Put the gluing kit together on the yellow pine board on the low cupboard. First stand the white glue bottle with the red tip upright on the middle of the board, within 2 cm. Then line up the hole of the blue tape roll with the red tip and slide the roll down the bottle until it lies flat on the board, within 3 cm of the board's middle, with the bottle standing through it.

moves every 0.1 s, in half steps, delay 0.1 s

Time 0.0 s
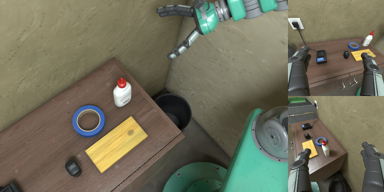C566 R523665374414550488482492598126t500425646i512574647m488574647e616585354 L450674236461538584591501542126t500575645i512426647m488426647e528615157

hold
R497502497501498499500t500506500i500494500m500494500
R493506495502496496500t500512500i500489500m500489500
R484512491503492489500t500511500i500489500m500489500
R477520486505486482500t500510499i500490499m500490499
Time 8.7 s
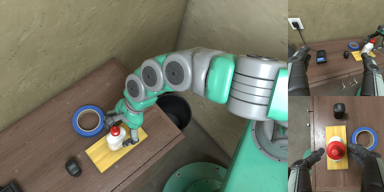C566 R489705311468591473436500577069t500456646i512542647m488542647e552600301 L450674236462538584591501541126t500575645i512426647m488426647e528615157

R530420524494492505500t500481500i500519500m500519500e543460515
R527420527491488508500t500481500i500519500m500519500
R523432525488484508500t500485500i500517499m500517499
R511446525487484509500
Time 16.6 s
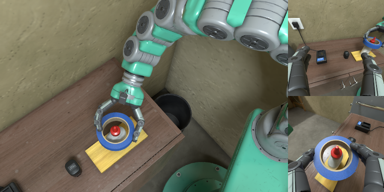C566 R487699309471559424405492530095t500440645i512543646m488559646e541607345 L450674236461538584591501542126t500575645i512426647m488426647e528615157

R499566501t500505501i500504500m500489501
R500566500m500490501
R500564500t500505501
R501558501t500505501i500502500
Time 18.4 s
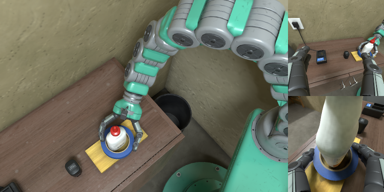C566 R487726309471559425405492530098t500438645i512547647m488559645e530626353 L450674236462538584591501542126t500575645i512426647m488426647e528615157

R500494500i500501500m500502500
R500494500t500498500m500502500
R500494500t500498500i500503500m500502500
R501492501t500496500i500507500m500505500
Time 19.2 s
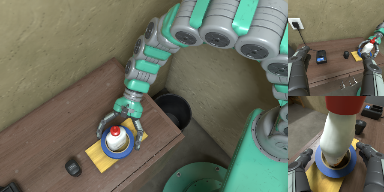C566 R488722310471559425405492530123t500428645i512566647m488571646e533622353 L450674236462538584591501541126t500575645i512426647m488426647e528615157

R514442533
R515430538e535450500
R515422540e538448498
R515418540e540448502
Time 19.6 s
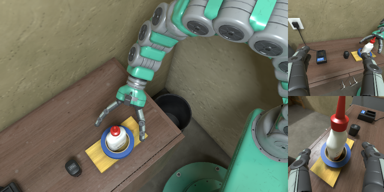C566 R490709317471560425405492530126t500425646i512574647m488574646e540612353 L450674236462538584591500541126t500575645i512426647m488426647e528615157

R514424536e537454505
R511434533e531462507
R510446526e525470507
R507460520e518478505
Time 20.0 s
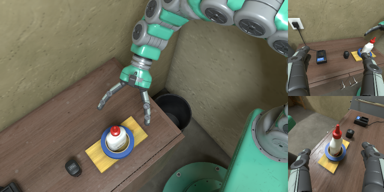C566 R493693325471560425405491530126t500425646i512574647m488574647e547603354 L450674236462538584591501541126t500575645i512426647m488426647e528615157

R505474514
R502484509
R501492504
hold
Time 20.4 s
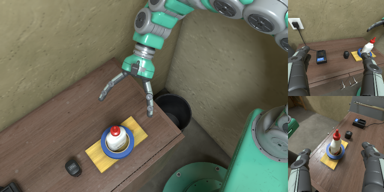C566 R494688328471559425405492530126t500425646i512574647m488574647e549600355 L450674236462538584591501541126t500575645i512426647m488426647e528615157

hold
hold
hold
hold
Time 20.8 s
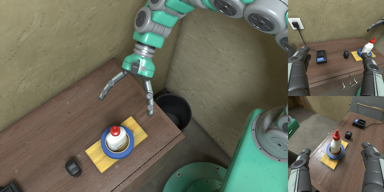C566 R494688328471559425405492530126t500425646i512574647m488574647e549600355 L450674236462538584591501541126t500575645i512426647m488426647e528615157

hold
hold
hold
hold
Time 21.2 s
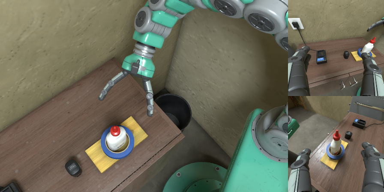C566 R494688328471559425405492530126t500425646i512574647m488574647e549601355 L450674236462538584591501541126t500575645i512426647m488426647e528615157

done
